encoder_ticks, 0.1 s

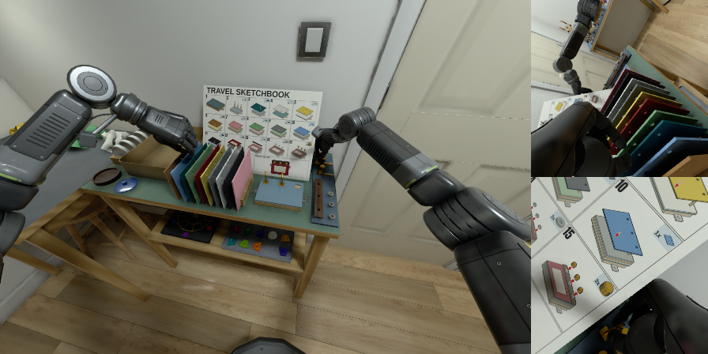R joints 88 23 -65 56 60 -61 14, 744 -158 846, 5 2 -100, 96 29 5, 0, tips 15 36 124, 16 56 126, 6 44 74, -10 40 66, -21 39 60. L joints 91 53 -55 82 108 -83 -76, 583 265 964, 41 -6 -91, 14 99 0, 1, tips 15 -35 124, 16 -58 126, 6 -43 75, -10 -40 66, -22 -39 60. Torso joints 173. Base. Head 4 33. Camera 174 7 1258, 73 6 -68, 7 -100 -1
3055,2309,1313,2687,2735,1351,2203,0,15,36,124,16,56,126,6,44,74,-10,40,66,-21,39,60,3083,2647,1422,2979,3279,1103,1178,1,15,-35,124,16,-58,126,6,-43,75,-10,-40,66,-22,-39,60,173,0,0,2048,2092,2420

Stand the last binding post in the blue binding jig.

3057,2309,1313,2686,2736,1349,2201,0,15,35,124,16,55,126,5,44,74,-10,40,67,-20,39,60,3083,2647,1422,2979,3279,1103,1178,1,15,-35,124,16,-59,126,6,-43,75,-10,-40,66,-21,-39,60,173,0,0,2048,2092,2420
